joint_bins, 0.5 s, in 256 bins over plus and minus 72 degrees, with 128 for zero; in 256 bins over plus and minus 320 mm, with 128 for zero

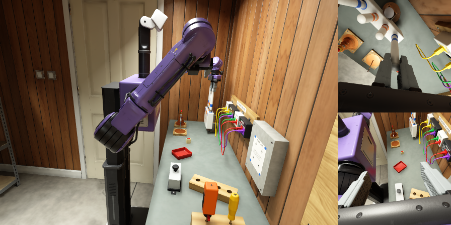R joints 137 98 94 109 116 127 -84, 277 -322 579, 2 87 -49, 100 -2 0, 94. L joints 124 66 69 76 -32 -130 -91, 521 475 376, 0 0 -100, 55 -84 0, 17. Torso joints 834. Base. Camera 223 -1015 642, -3 95 -30, 100 4 5

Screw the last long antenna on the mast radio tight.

128 128 128 128 128 128 128 255 115 129 147 128 127 119 32 0 127 128 128 128
